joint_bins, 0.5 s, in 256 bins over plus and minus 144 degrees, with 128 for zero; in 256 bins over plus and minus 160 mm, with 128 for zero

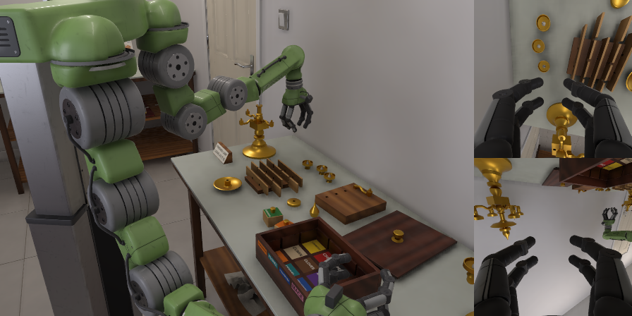R joints 40 9 14 80 134 -122 -125, 544 -259 1004, 52 85 0, -85 52 0, 54, tips 18 -35 146, 18 35 147, -18 35 147, -18 -34 147. L joints 49 14 78 16 47 -127 33, 439 599 967, 10 6 -99, -80 -59 -11, 31, tips 19 23 146, 18 -23 146, -18 -23 147, -18 23 146. Torso joints 693. Base. Camera 406 -842 1495, -12 90 -42, 99 12 -2

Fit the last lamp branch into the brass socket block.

128 128 129 128 128 128 128 109 128 128 128 128 128 128 128 128 128 128 128 128 115 128 124 129 123 133 137 63 128 128 128 128 128 128 128 128 128 128 128 128 128 128 128 128
